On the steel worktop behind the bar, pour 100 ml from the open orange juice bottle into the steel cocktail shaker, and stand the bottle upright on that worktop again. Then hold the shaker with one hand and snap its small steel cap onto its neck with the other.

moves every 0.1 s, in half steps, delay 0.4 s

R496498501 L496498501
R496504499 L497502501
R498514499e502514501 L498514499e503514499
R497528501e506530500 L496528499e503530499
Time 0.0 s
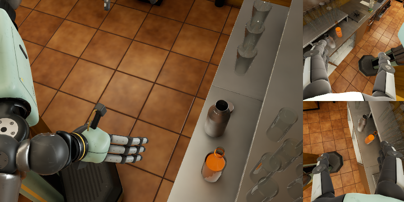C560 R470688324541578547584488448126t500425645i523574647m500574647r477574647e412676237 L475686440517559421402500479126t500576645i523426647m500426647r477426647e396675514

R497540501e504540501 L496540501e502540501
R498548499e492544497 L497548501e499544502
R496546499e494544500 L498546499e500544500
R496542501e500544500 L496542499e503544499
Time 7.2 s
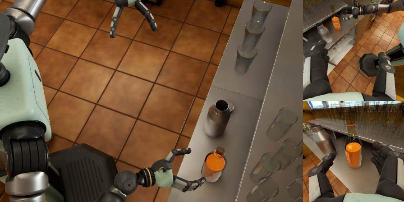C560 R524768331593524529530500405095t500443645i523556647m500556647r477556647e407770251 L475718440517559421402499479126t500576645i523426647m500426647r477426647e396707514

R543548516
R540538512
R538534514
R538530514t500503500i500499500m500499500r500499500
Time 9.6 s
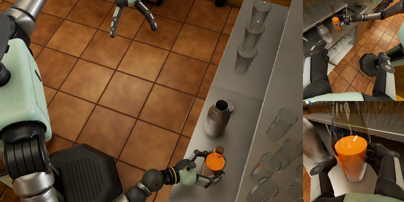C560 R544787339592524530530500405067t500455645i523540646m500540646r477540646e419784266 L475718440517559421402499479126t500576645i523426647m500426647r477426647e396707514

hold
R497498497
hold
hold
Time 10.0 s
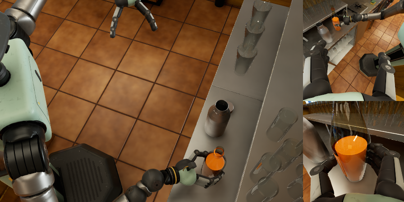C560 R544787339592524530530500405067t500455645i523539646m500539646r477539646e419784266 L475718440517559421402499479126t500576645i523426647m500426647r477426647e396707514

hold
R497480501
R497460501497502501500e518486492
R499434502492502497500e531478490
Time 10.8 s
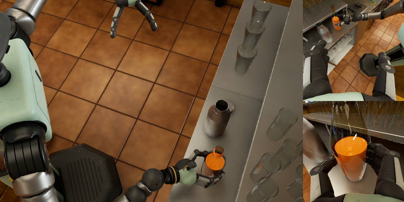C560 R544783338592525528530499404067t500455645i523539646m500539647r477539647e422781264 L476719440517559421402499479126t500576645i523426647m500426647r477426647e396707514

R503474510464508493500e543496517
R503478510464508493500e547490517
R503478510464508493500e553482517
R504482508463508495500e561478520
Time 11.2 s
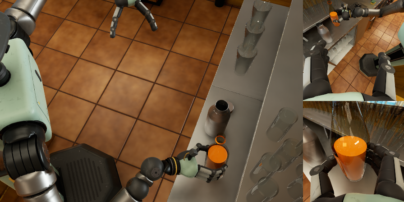C560 R545771340595527518525474407067t500454645i523539646m500539647r477539647e431779265 L475719440517559421402499479126t500576645i523426647m500426647r477426647e396707514

R504482508463508495500e570474525
R504482508464508493500e572476537
R504482508464508493500
R502482507464508493500i500489499m500489499r500489499e559500566
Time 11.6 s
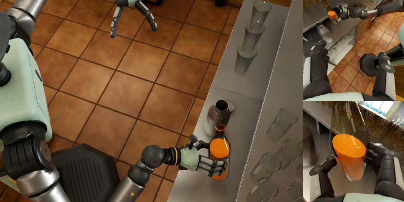C560 R547768341596526506519452414067t500453645i523538646m500538647r477538647e442775268 L475718440517559421402499479126t500576645i523426647m500426647r477426647e396707514

R501482509462508493500e539526580
R503484510462508493500e517546587
R505484510463510495500e495562590
R504484508463510495500e481562589
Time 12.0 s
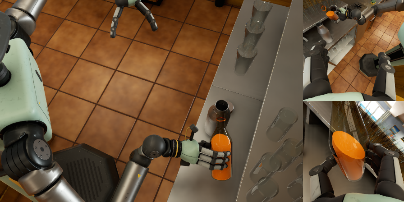C560 R549766343597522493511427432067t500453644i523537646m500537647r477537647e456772278 L475719440517559421402499479126t500576645i523426647m500426647r477426647e396707514

R502486505464508493500e478550573
R501488504466508494500e484536556
R501488504472506496500e488522545
R499490502484504496500e493510525
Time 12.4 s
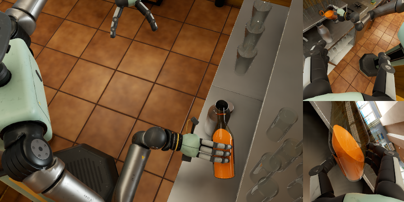C560 R550763345597514483505411454067t500452644i523537646m500537647r477537647e455783296 L475718440517559421402499479126t500576645i523426647m500426647r477426647e396707514

R497492501
Rt500527497i500487498m500487498r500487498
hold
R496494499
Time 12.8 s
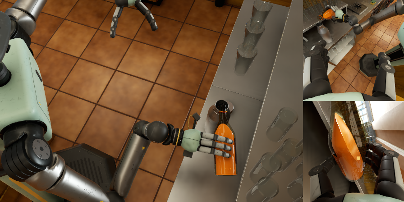C560 R551762345597508476501404472067t500452644i523537646m500537647r477537647e452789305 L475718440517559421402499479126t500576645i523426647m500426647r477426647e396707515

hold
hold
hold
hold
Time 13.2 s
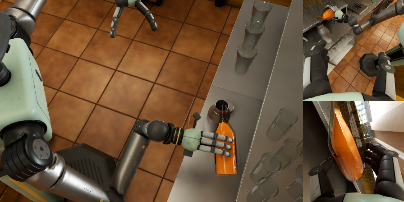C560 R551762346597507476500404473067t500451645i523536646m500536647r477536647e452789305 L475719440517559421402499479126t500576645i523426647m500426647r477426647e396707515

hold
hold
hold
hold
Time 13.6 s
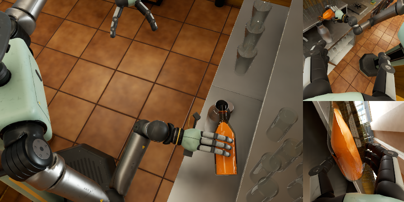C560 R551762346597507476500404473067t500451645i523535646m500536647r477536647e452789305 L475719440517559421402499479126t500576645i523426647m500426647r477426647e396707515

R500490500492500499500
R503484499487500502500e499504508
R501482498485500501500e495508513
R496482499485500501500e494508511
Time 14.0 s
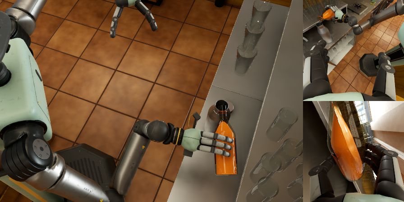C560 R551762346597507476500404473067t500451645i523535646m500536647r477536647e452789305 L475719440517559421402499479126t500576645i523426647m500426647r477426647e396707515

R496480501485500501500e497506508
R496476499485500499500e498504510
R496484499490500498500e496506511
R496490499e493508512
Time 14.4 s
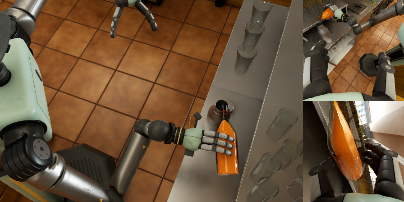C560 R552759345597505475501401483067t500451645i523535646m500535647r477535647e451790306 L475719440517559421402499479126t500576645i523426647m500426647r477426647e396707515

R496492501498500499500e493508514
R496490501498500499500e493508514
R496492499e491508514
R496492499498500499500e491508514
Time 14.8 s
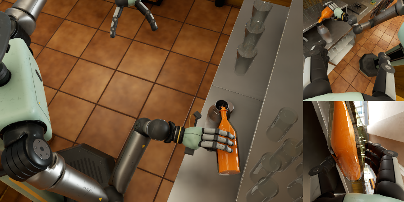C560 R552757345597503475500400490067t500451645i523535646m500535647r477535647e450791309 L475719440517559421402499479126t500576645i523426647m500426647r477426647e396707514

R496492499498500499500e493506514
R497492501498500499500e493506514
R497492501e493508514
R496492499498500499500e493508514
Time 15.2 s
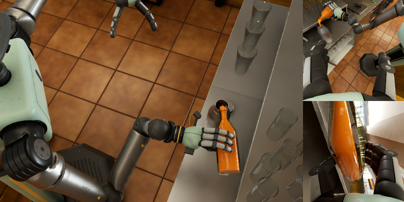C560 R552756345597502475500400492067t500451645i523535646m500535647r477535647e448793311 L475718440517559421402499479126t500576645i523426647m500426647r477426647e396707514

Re493508514
R496492499498500499500e492506516
R496492499497500501500e492504516
Re493504514
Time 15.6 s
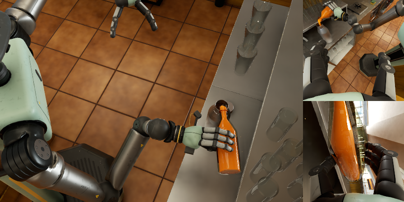C560 R552756346597502475500400493067t500451645i523535646m500535647r477535647e445795314 L475719441517559421402499479126t500576645i523426647m500426647r477426647e396707514

hold
R496494499
hold
hold
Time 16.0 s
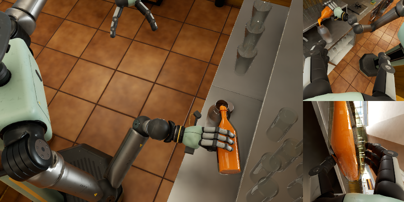C560 R552755345597502475501400495067t500451645i523535646m500535647r477535647e443796317 L475718440517559421402499479126t500576645i523426647m500426647r477426647e396707515

hold
hold
hold
hold
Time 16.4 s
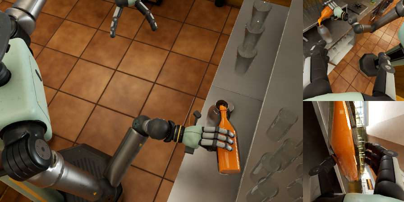C560 R552755345597502475501400495067t500451645i523535646m500535647r477535647e443797317 L475719441517559421402499479126t500576645i523426647m500426647r477426647e396707515

hold
hold
hold
hold
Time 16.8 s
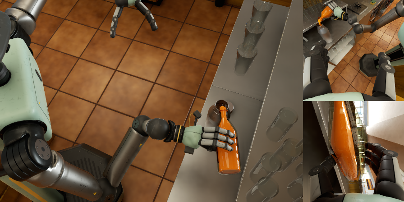C560 R552755345597502475501400495067t500451645i523535646m500535647r477535647e443796317 L475719441517559421402499479126t500576645i523426647m500426647r477426647e396707515

hold
R497508501509500499500
R497520503520500499500
R497524503526500499500
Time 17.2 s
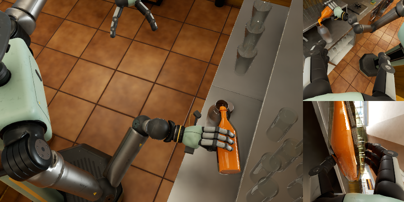C560 R552755345597502475501400495067t500451645i523535646m500535647r477535647e443796317 L475719441517559421402499479126t500576645i523426647m500426647r477426647e396707515

R497518501526500499500
R497520503526500499500
R495522502525500501500
R492514497527498501500
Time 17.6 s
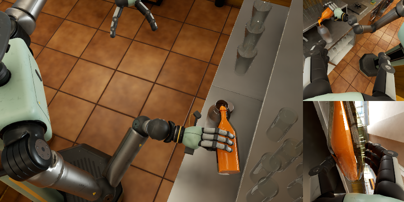C560 R552759346597504475500402483067t500451645i523535646m500535647r477535647e441798318 L475719441517559421402499479126t500576645i523426647m500426647r477426647e396707515

R490504492531494503500
R489502490534492506500
R490502488534492506500
R490502488537492505500e484506475
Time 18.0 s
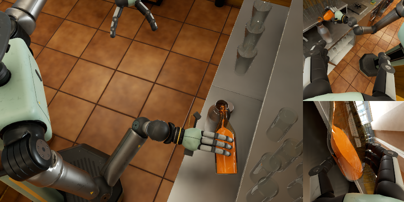C560 R552765347597510477501407463067t500451645i523535646m500535647r477535647e438799320 L475719441517559421402499479126t500576645i523426647m500426647r477426647e396707514

R489504490537492505500e480506472
R489504490535492504500e477508475
R489502490535492504500e472508477
R489502490537492505500
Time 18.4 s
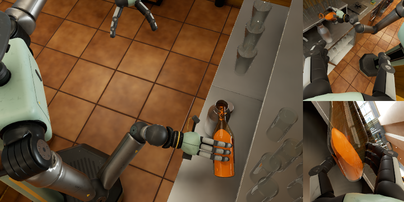C560 R550766345597518486507418443067t500451645i523535646m500535647r477535647e434801316 L475718440517559421402499479126t500576645i523426647m500426647r477426647e396707514

R489502490535492504500
R489504490535492504500
R488504487537492505500
R487506489537492505500e465512526
